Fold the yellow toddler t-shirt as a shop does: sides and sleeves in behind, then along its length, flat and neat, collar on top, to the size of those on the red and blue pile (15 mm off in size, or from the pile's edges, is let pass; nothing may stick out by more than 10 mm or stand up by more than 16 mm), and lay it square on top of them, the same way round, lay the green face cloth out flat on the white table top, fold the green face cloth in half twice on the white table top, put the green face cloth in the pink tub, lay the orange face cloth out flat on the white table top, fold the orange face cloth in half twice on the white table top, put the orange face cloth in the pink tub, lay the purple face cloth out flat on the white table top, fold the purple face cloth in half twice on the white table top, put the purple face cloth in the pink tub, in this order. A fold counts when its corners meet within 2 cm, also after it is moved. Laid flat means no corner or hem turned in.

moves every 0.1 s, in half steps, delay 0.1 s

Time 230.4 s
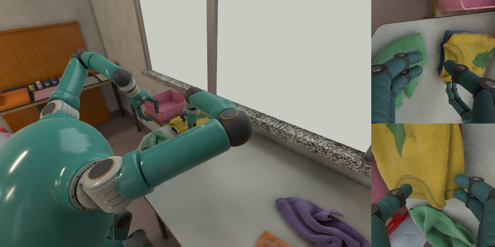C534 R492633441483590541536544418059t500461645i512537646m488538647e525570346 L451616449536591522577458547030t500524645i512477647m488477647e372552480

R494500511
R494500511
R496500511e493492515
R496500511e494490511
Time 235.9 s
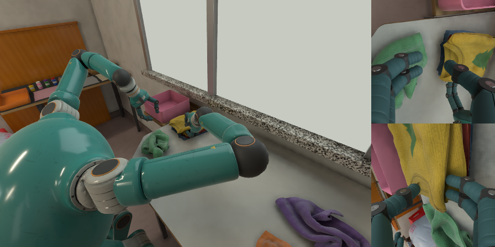C534 R493633441470567568527575439036t500473645i512526646m488526646e530578329 L451616449536591522577458547030t500524645i512477647m488477647e372552480

R495498515
R496496509
R497496505
hold
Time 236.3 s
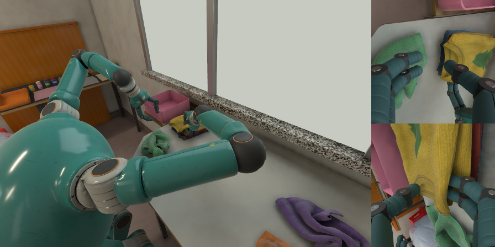C534 R492633443470567568527574439036t500473645i512526646m488526646e530578332 L451616449536591522577458547030t500524645i512477647m488477647e372552480

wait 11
Rt500502500i500498500m500498500
Rt500505499i500497500m500497500
Rt500502500i500498500m500498500
Rt500506498i500496499m500496499
Rt500501500i500499500m500498500
R500500498t500503500i500498500m500498500
R501500496t500509498i500493499m500493499
R501502496t500503501i500496501m500496501
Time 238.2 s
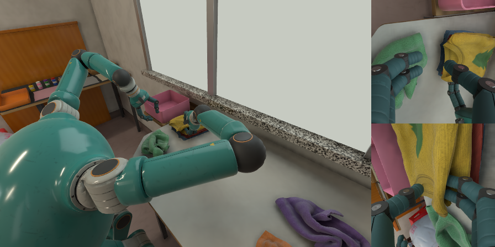C534 R492633443470567568527574439027t500478645i512523646m488522646e530578332 L451616449536591522577458547030t500524645i512477647m488477647e372552480

R501502496t500503501i500497501m500496501
R503502496i500497501m500498501
R503502496t500504499i500496499m500497499
R501502496t500502500i500497500m500497500
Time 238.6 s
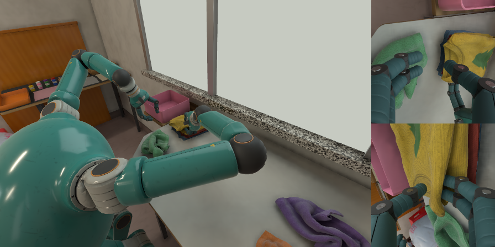C534 R492633442470567568527574439018t500483645i512518647m488517647e530579331 L451616449536591522577458547030t500524645i512477647m488477647e372552480

R501502496t500503499i500497499m500497499
Rt500509496i500492497m500492497
R502502498t500503501i500496500m500496500
Ri500497501
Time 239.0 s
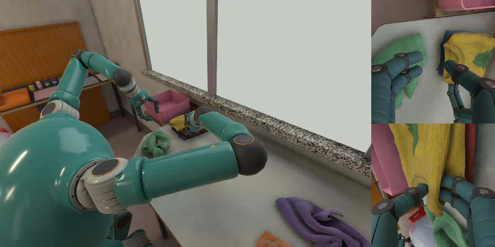C534 R493633442470567568527575439009t500487644i512514646m488513646e530579331 L451616449536591522577458547030t500524645i512477647m488477647e372552480

R500500498t500500503i500499502m500499502
R500498498t500503501i500496501m500497501
Rt500505500i500495500m500495500
Rt500506500i500494500m500494500
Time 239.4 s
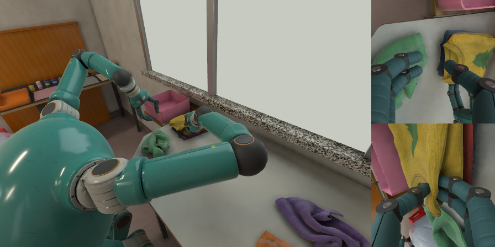C534 R493633441470567568527574439004t500489646i512511647m488511647e530579330 L451616449536591522577458547030t500524645i512477647m488477647e372552480

Rt500506499i500494499m500494499
Rt500502499i500493499m500493499
Ri500492499m500492499
Ri500492499m500492499
Rt500514494i500491495m500491495
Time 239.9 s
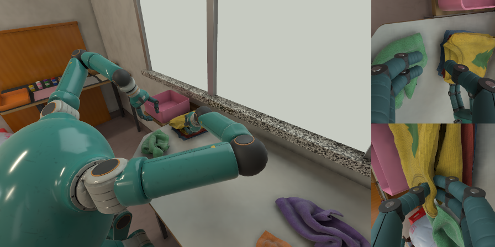C534 R493633441470567568527574439001t500489647i512507648m488507648e530579330 L451616449536591522577458547030t500524645i512477647m488477647e372552480

Rt500524489i500485492m500485492
Rt500531483i500479488m500480488
hold
hold
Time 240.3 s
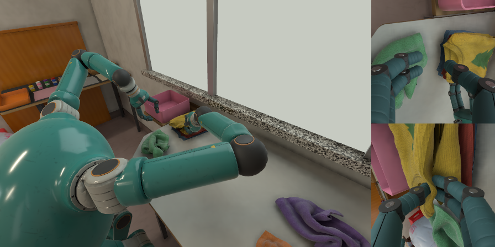C534 R493633441470567568527574439000t500491647i512506648m488507648e530579330 L451616449536591522577458547030t500524645i512477647m488477647e372552480

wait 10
R500496498
R503494495
R504494493
R504496491
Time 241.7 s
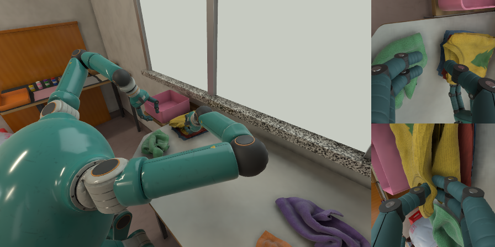C534 R493632441470567568527575439000t500491647i512506648m488507648e530578330 L451616449536591522577458547030t500524645i512477647m488477647e372552480

R504498489
R502500488
R502504492
R503506496
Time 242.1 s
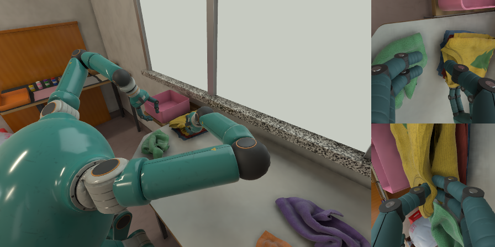C534 R494632438470567568527575439000t500491647i512506648m488507648e530578327 L451616449536591522577458547030t500524645i512477647m488477647e372552480

hold
hold
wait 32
R497504504
R496506507
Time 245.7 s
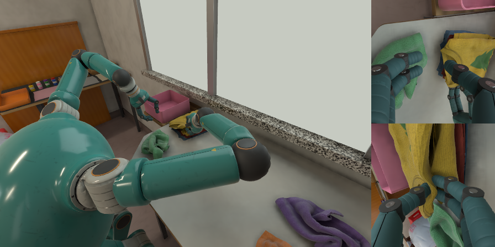C534 R494633438470567568527574439000t500491647i512506648m488507648e530579327 L451616449536591522577458547030t500524645i512477647m488477647e372552480

R498506508
R501504506t500528484i500479489
Rt500521489i500485492m500484492
Rt500508495i500496496m500495496
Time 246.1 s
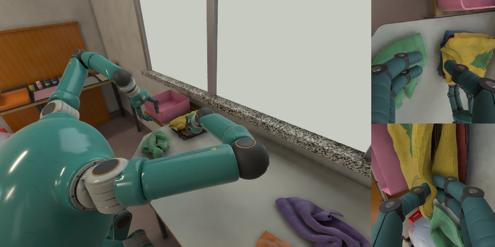C534 R494634440470567568527574439000t500491647i512506648m488507648e530579328 L451616449536591522577458547030t500524645i512477647m488477647e372552480

Rt500498499i500504499m500503499
Rt500497499i500505499m500504499
Rt500497499
Rt500498500
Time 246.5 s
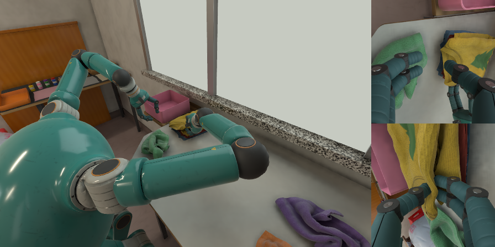C534 R494634440470567568527574439003t500489646i512509647m488509647e530579329 L451616449536591522577458547030t500524645i512477647m488477647e372552480

hold
Rt500497500i500503500m500503500
R498498502
R497496504t500496500i500504500m500504500
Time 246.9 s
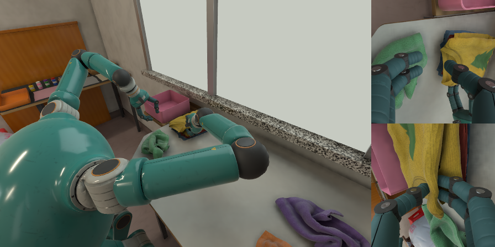C534 R494634440470567568527575439008t500487646i512512646m488512647e530579329 L451616449536591522577458547030t500524645i512477647m488477647e372552480

R497496504t500496500i500504500m500504500
R499496504t500496500i500504500m500504500
R499494504t500495500i500505500m500505500
R497494504
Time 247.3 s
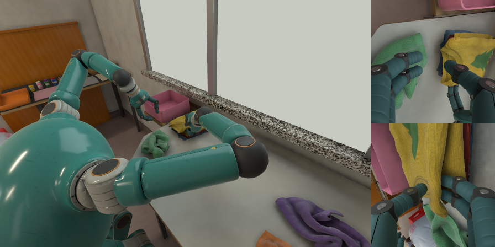C534 R493633440470567568527575439017t500482645i512516646m488516647e530579329 L451616449536591522577458547030t500524645i512477647m488477647e372552480

R500494502t500496500i500504500m500505500
R500492500t500496500i500504500m500504500
R503490496t500496500i500504500m500504500
R504490491t500496500i500504500m500504500
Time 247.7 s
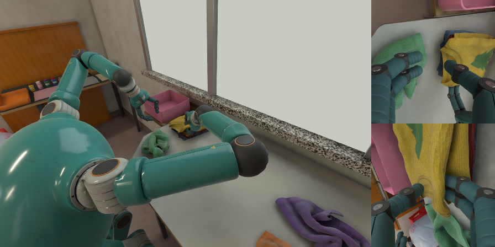C534 R493632441470567568527575439027t500478645i512521647m488521647e530578330 L451616449536591522577458547030t500524645i512477647m488477647e372552480

R505490487t500497500i500504500m500504500
R507490485
R508492481e498486481
R506494479t500499500e498488479
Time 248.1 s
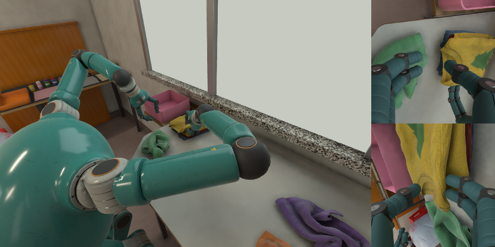C534 R494629438470567568527575439035t500474645i512526647m488526647e530577326 L451616449536591522577458547030t500524645i512477647m488477647e372552480

R506490481e498492479
R505490485e500498482
R504492491
hold
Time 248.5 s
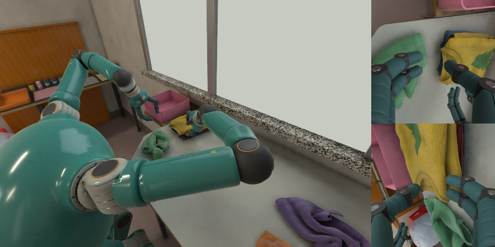C534 R496628434470567568527574439036t500473646i512526647m488526647e530576322 L451616449536591522577458547030t500524645i512477647m488477647e371553480

hold
hold
hold
R500504502 L507500507498500502500
R501508504 L513500517497500504500
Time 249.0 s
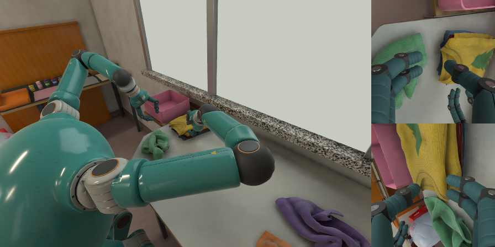C534 R496627434470567568527574439036t500473646i512526647m488526647e530576322 L451616449536591522577458547030t500524645i512477647m488477647e372552480

R503514507 L518500524497500505500
R501516506 L519500526496500507500
R499516504 L521502527494500509500
R499514504 L523502527494500509500e516498499
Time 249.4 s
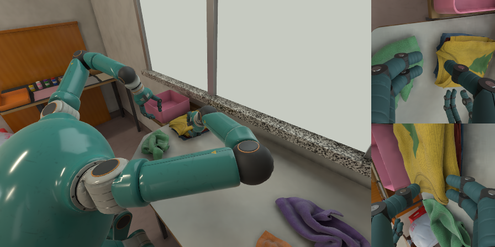C534 R496630435470567568527574439036t500473646i512526647m488526647e530577323 L454616453532593520579462549030t500524645i512477647m488477647e373553481

R499514504 L525502527496500509500
R499512504 L527502528496500509500
R496510507 L527504528494500509500
R495504513 L529504526494500509500
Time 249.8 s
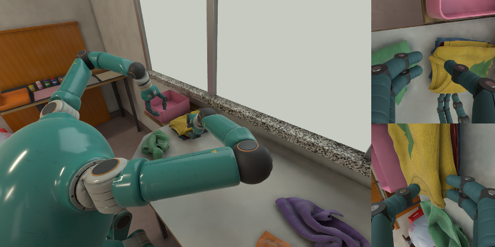C534 R496633436470567568527574439036t500473646i512526647m488526647e530578324 L459617459525595516581470550030t500524645i512477647m488477647e377554481

R495500515 L528506524494500509500
R493500515 L528506522494500511500
R491502516 L526506522494500511500
R493502517 L527508520494500509500
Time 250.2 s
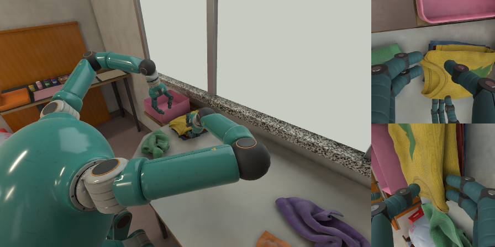C534 R495633439470567568527574439036t500473646i512526647m488526647e530578328 L465618465518598511583479551030t500524645i512477647m488477647e384555481

R495500517 L527512516494500509500
R495502515 L531514510494500509500
R496506509 L532516504496500507500
R497512504 L533520500496500507500
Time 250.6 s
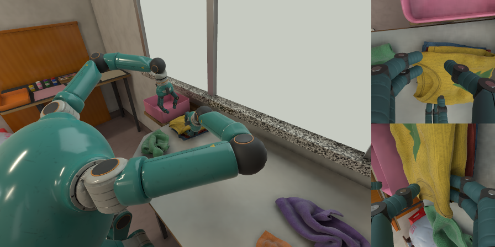C534 R493634442470567568527574439036t500473646i512526647m488526647e530579331 L471621468510599506585488552030t500524645i512477647m488477647e393558479

R500516500 L531522498496500507500
R500516500 L529522496496500507500e542506484
R500510500 L528522493496500507500
L528518493497500505500
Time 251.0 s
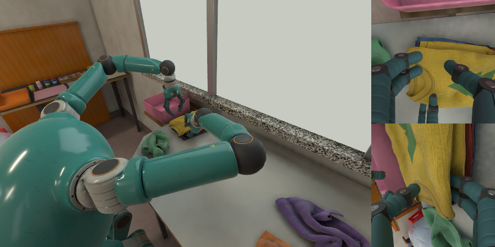C534 R493636443470567568527574439036t500473646i512526646m488525646e530580332 L478625468504600503585495552030t500524645i512477647m488477647e402560477

L522518492497500504500
L518516493497500504500
L511510496
Rm500502501
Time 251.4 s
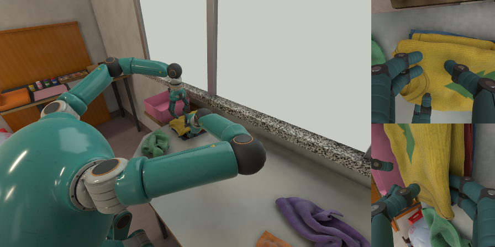C534 R493636443470567568527574439035t500473646i512525646m488525646e530580332 L483629466500600500585500552030t500524645i512477647m488477647e409563474

Ri500502501
Rm500503501 L500500500
L502500500
R500494500i500502501 L509500504
R500482500 L516502509
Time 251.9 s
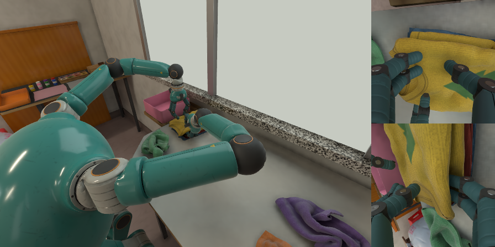C534 R493636443470567568527574439035t500473646i512525647m488525647e530580332 L483630466500600500585500552030t500524645i512477647m488477647e410563474

R500476500m500503500 L524502513
R500472500 L528502514
R500470498m500500499 L530502514
R503472495i500499499m500499500 L528502514
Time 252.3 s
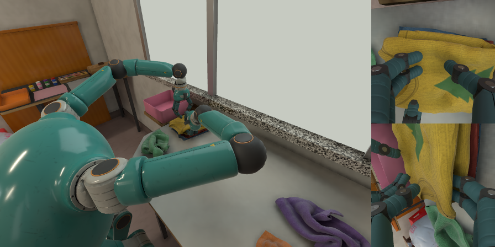C534 R493632443470567568527574439038t500473646i512527647m488528647e530578331 L488630469500600500585500552030t500524645i512477647m488477647e414565472

R504476491m500498500 L524502513
R505478487 L520504510
R507484483 L513510507
R510488480 L504516503
